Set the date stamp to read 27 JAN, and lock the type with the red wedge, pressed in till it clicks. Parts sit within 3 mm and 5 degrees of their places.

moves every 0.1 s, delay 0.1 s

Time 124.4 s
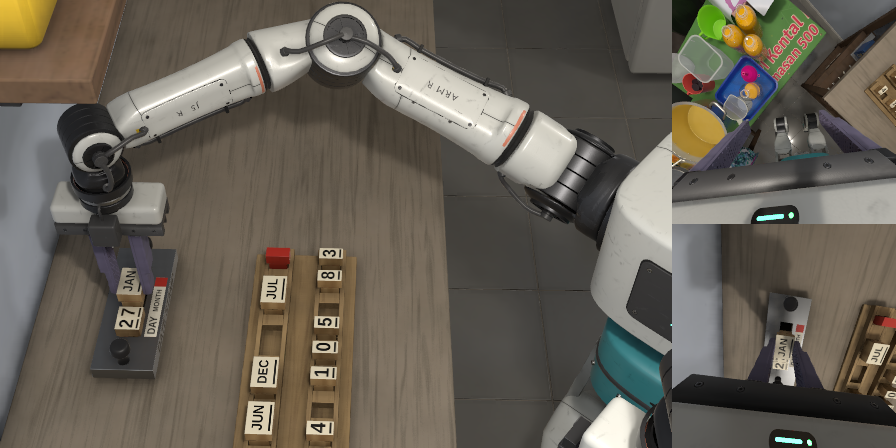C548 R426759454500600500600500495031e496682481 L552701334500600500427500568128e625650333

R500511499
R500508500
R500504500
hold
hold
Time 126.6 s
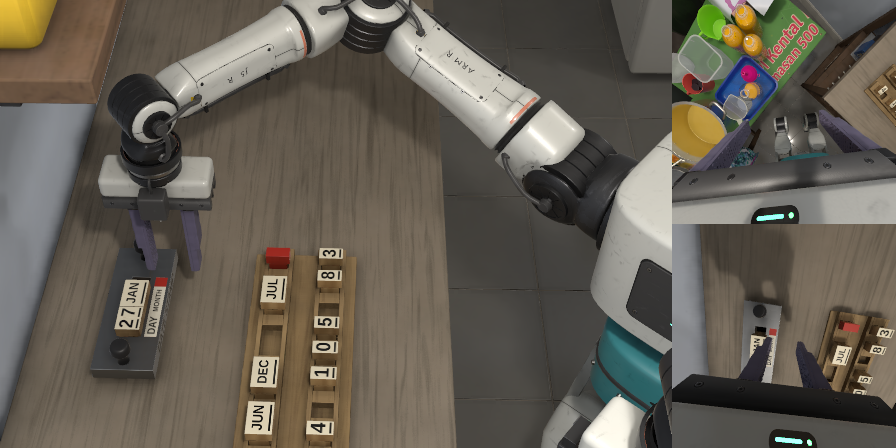C548 R443752459499600500600501495046e505682498 L552701334500600500427500568128e625650333

R543502516e531489527
R547502518
R547502517500501499500
R542503515
R530502511
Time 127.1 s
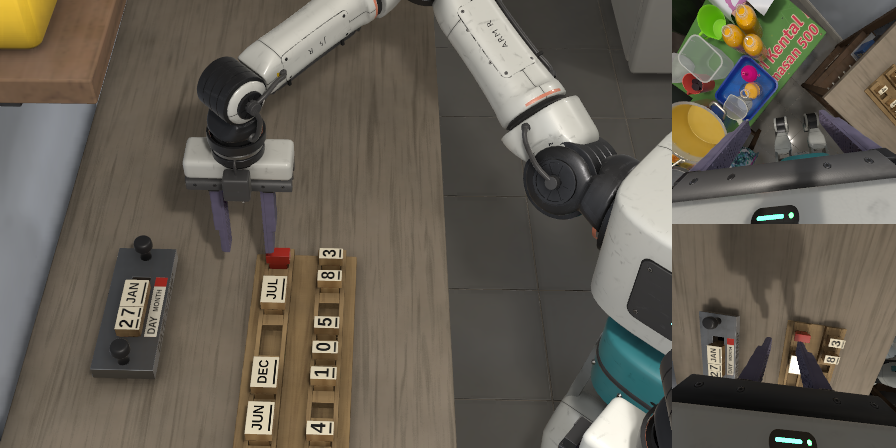C548 R464753466499600500600501495046e524675512 L552701334500600500427500568128e625650333

R518501507
R509501503
R503500502
hold
hold
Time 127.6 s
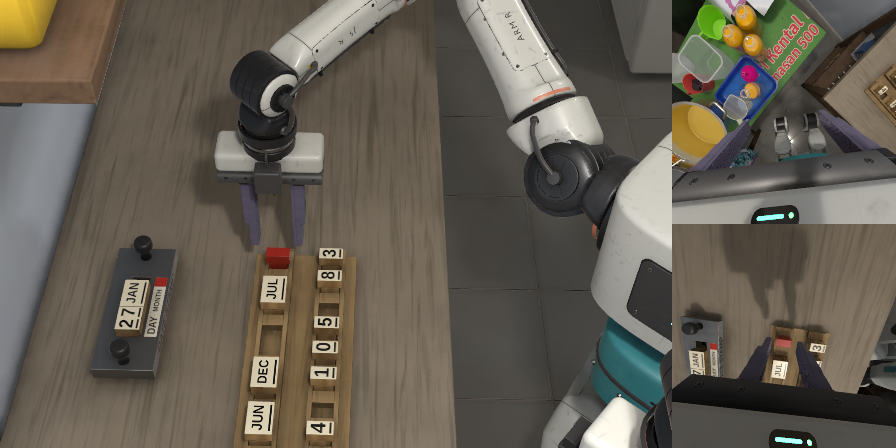C548 R473753470500600500600500494046e532672515 L552701334500600500427500568128e625650333

hold
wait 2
R500504500500500500495
R500509500
R501514500
R501517500
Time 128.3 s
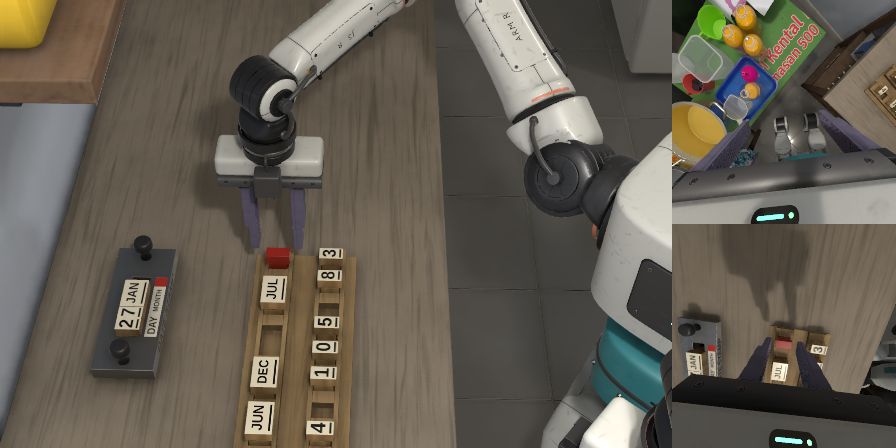C548 R473756470500600500600500494043e531672515 L552701334500600500427500568128e625650333

R500515500
R499511501
R500505500
hold
R500500500
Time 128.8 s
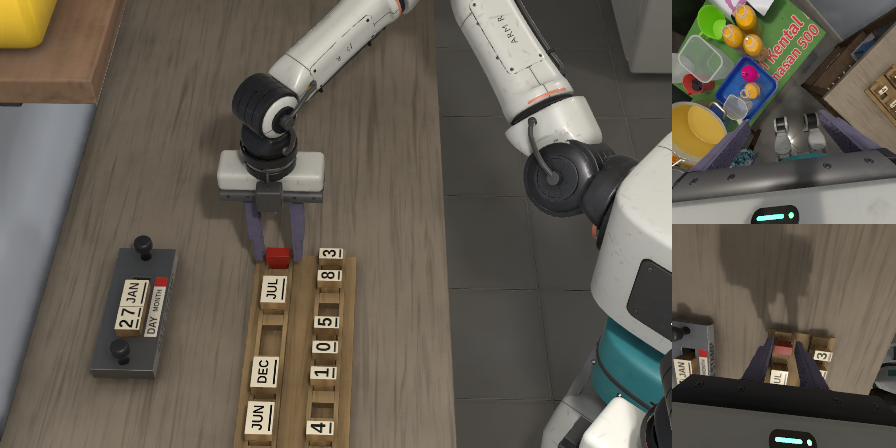C548 R474762470500600500600500494041e530674515 L552701334500600500427500568128e625650333

R500500500500500500460
hold
hold
hold
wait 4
R500494500
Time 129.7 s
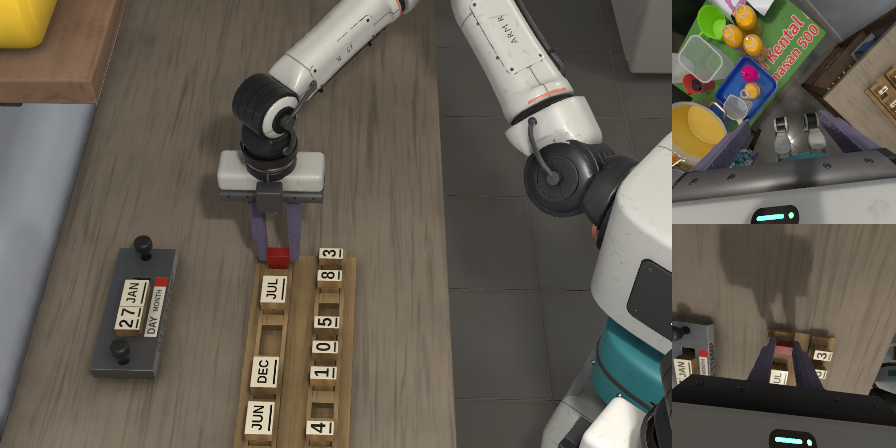C548 R474762470500600500600500494031e530674515 L552701334500600500427500568128e625650333

R500486500
R498473500
R494464499
R479469497
R463480494
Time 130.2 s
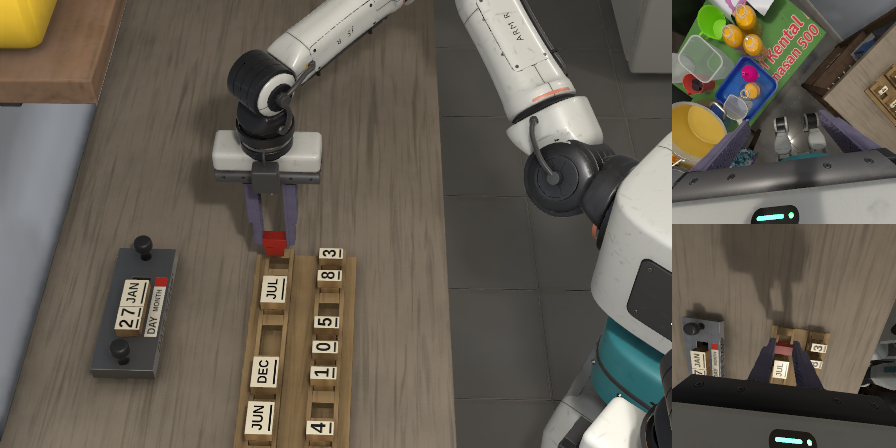C548 R472751470500600500600500494031e531672515 L552701334500600500427500568128e625650333

R452492491
R449500491
R452504492
R456504493
R457503493
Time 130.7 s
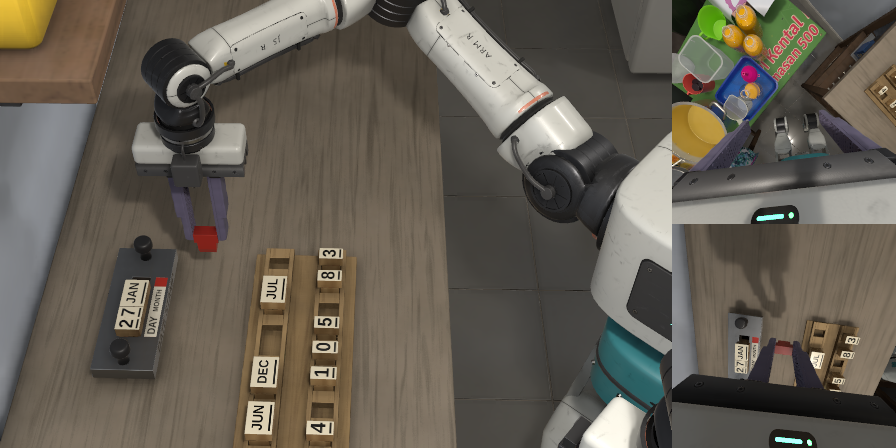C548 R449746466501600500600499494031e512679505 L552701334500600500427500568128e626650333

R458503493
R463503494
R473502495
R484501496
R492500498
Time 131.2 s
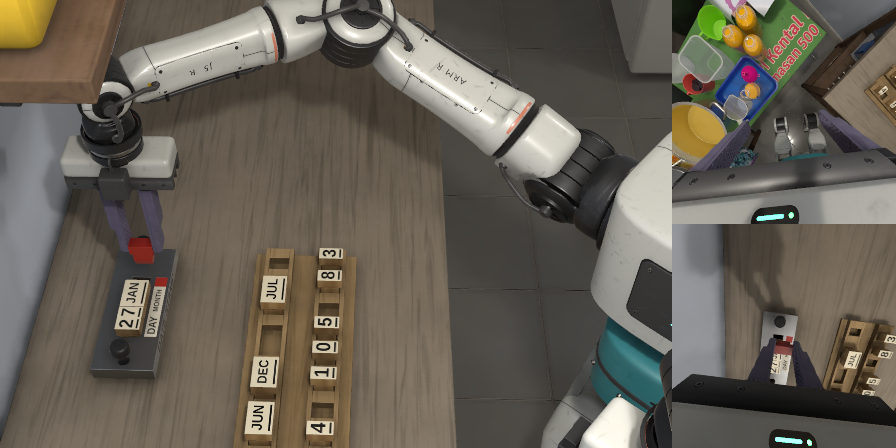C548 R429748463501600500600499494031e499680488 L552701334500600500427500568128e626650333

hold
hold
hold
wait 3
R500506499
R500512499
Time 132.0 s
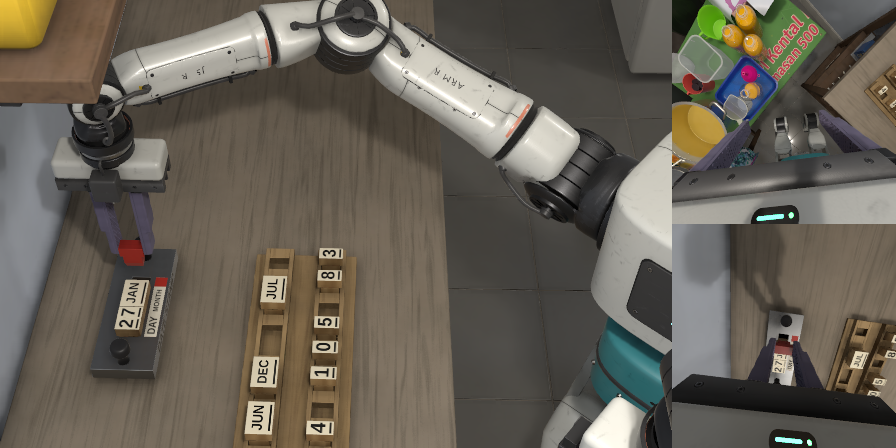C548 R427748462500600500600500494031e498680486 L552701334500600500427500568128e625650333

R499518500
R499520500499499500500
R500520500
R500517500500500500500
R500515500
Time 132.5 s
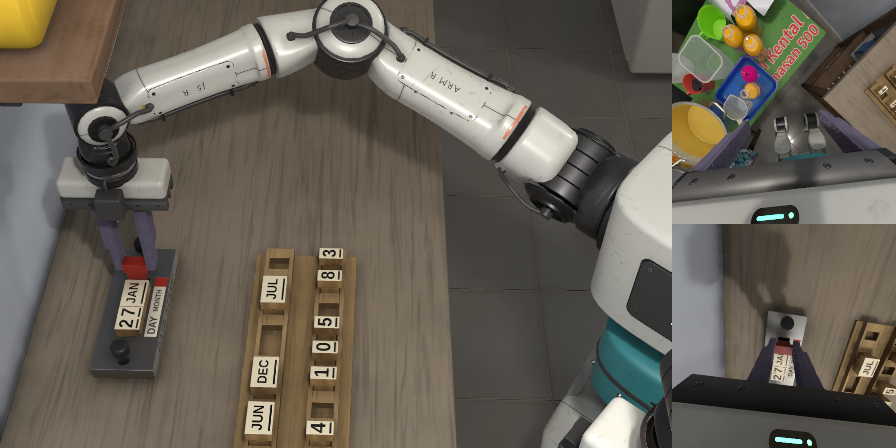C548 R427757462500600499600500495031e498683487 L552701334500600500427500568128e625650333

R500514500
R500511500
R500509500
R500508500
R500511500
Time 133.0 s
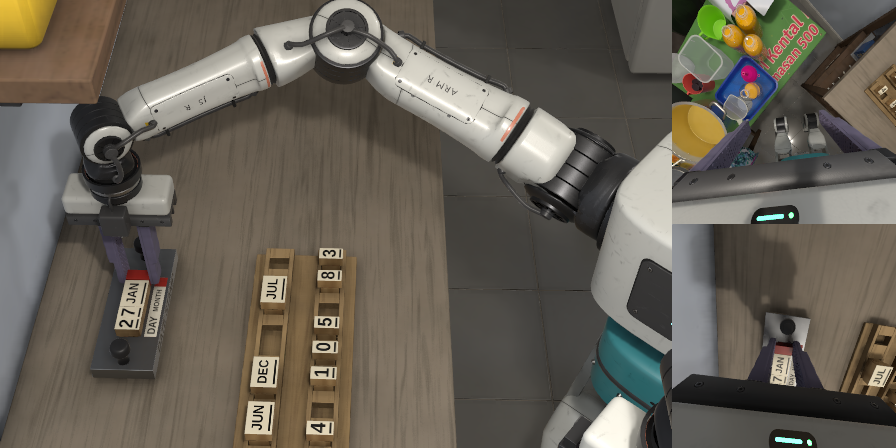C548 R427763462500600500600500495031e497685488 L552701334500600500427500568128e625650333

R500514500
R500516500
R500517500
R500516500
hold
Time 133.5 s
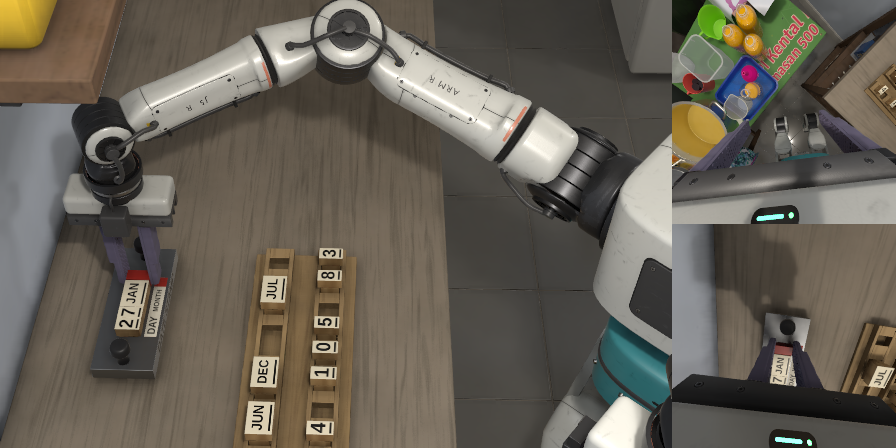C548 R427763462499600500600501495031e497686487 L553701334500600500427500568128e625650333

hold
R500511500
R500506500
R500502499
R500499499
R500498499
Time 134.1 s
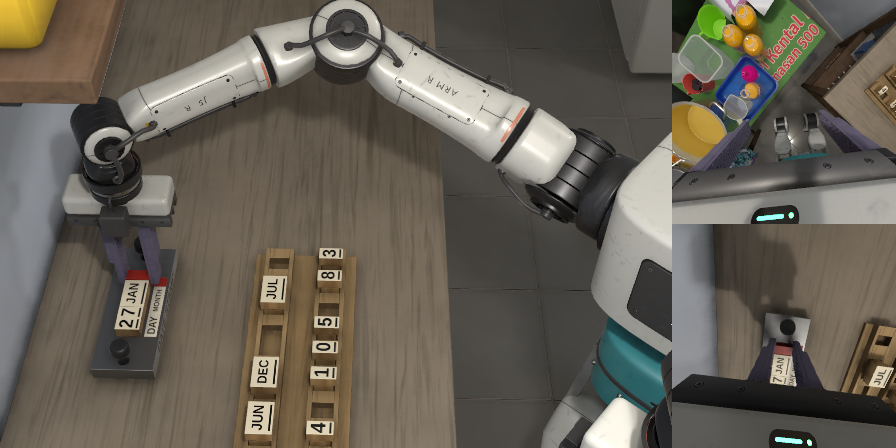C548 R427763462500600500600500495031e497686487 L552701334500600500427500568128e625650333

hold
hold
R500498499499500499515
hold
R500498499500500500500
hold
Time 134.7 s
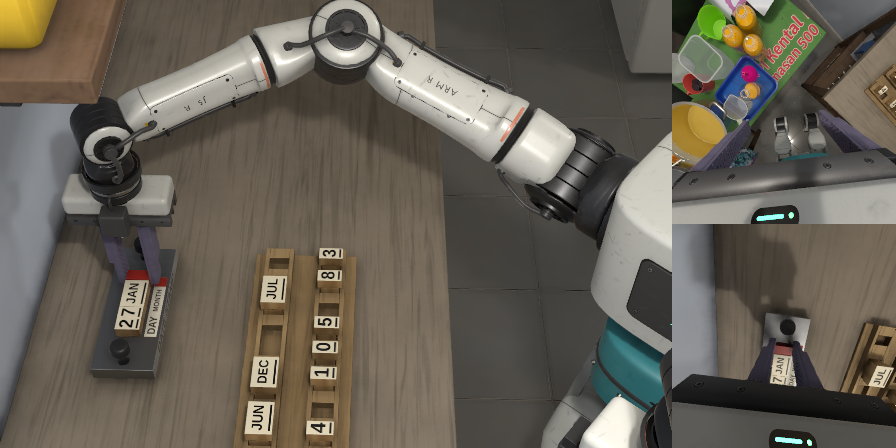C548 R427763462500600500600500495031e497685488 L552701334500600500427500568128e625650333

hold
hold
hold
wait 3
R501500501
hold
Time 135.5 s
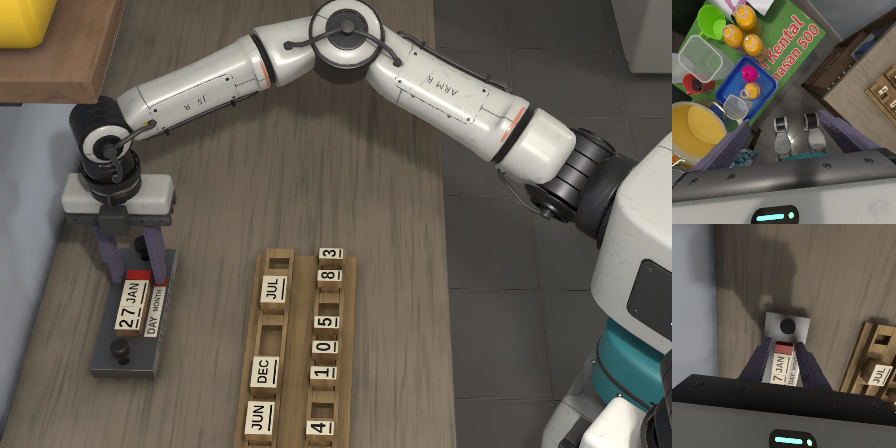C548 R427763462500600500600500495046e497685487 L552701334500600500427500568128e625650333

R500501501
hold
R500500500
hold
R500497500
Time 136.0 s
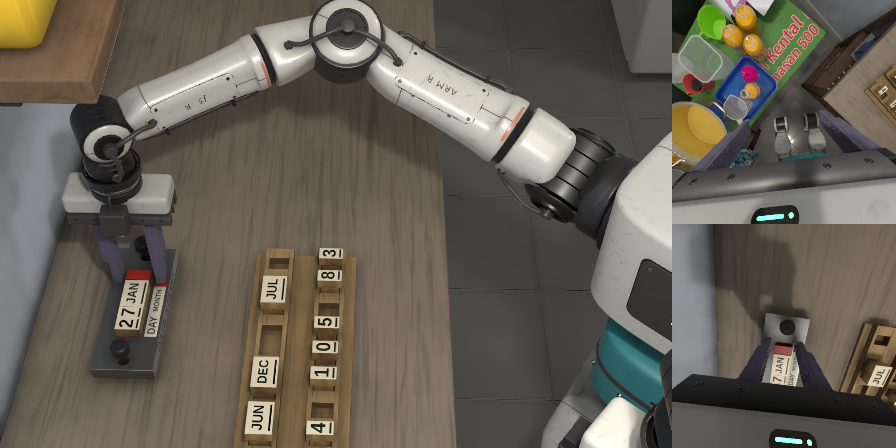C548 R427763462500600500600500495046e497685488 L552701334500600500427500568128e625650333

R500492500
R500481500
R500469500
R504460499
R512455497
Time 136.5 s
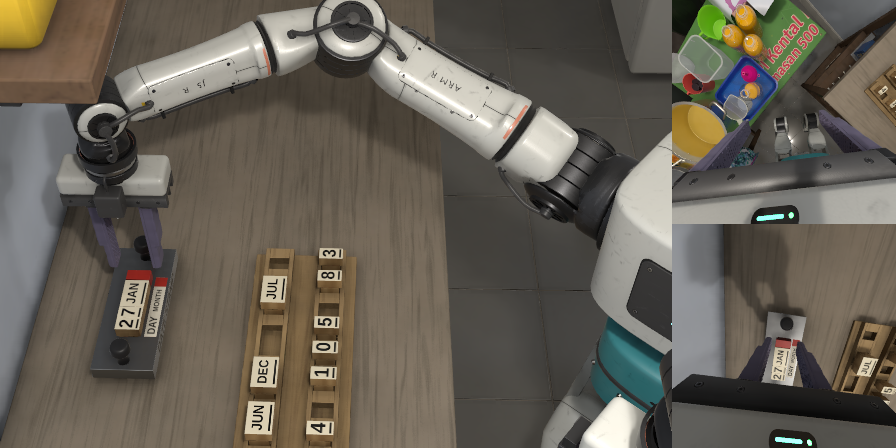C548 R427753462500600500600500495046e498683487 L552701334500600500427500568128e625650333

R518456497
R520460497
R516471497
R510482498
R506491499
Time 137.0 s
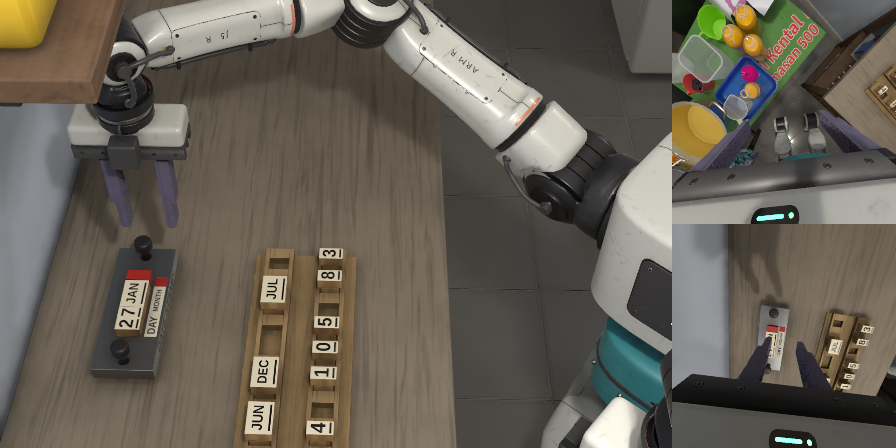C548 R436732461500600500600500495046e504674490 L552701334500600500427500568128e625650333

R503496500
hold
hold
R500500499
hold
R500500500
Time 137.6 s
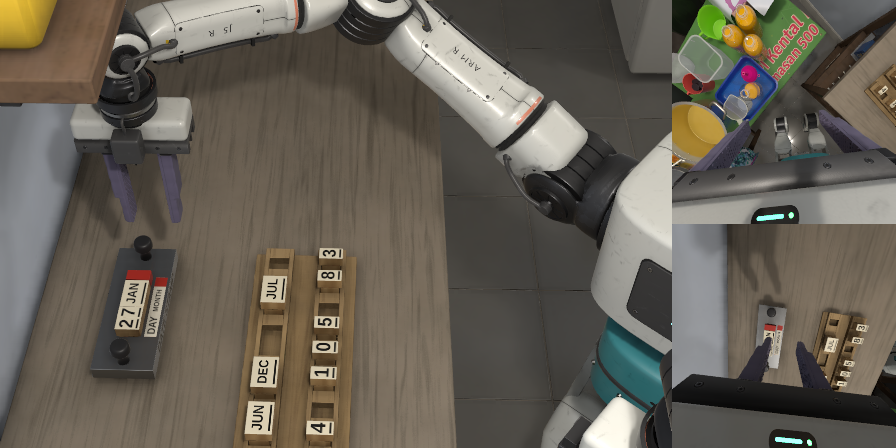C548 R437731461500600500600500495046e505673490 L552701334500600500427500568128e625650333

hold
hold
hold
hold
hold
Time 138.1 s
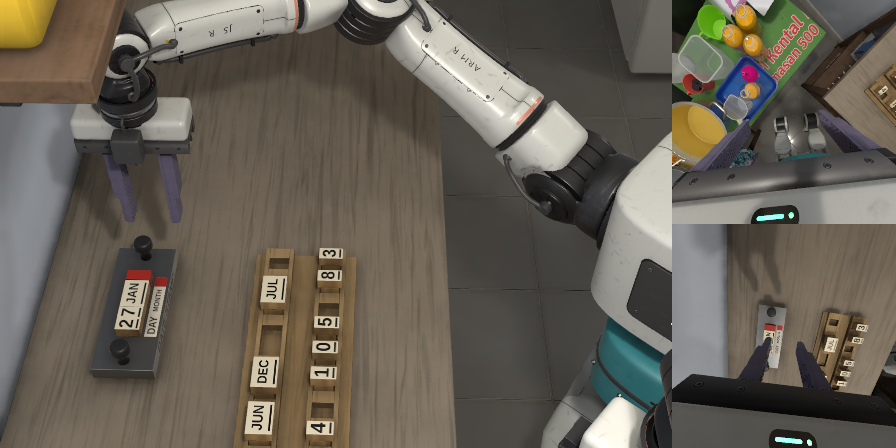C548 R437731461500600500600500495046e505673490 L552701334500600500427500568128e625650333

hold
hold
hold
hold
hold
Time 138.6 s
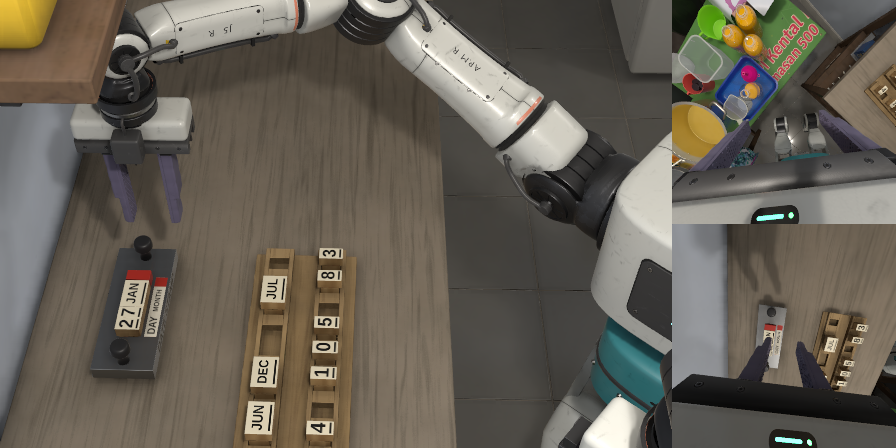C548 R437731461500600500600500495046e505673490 L552701334500600500427500568128e625650333

done
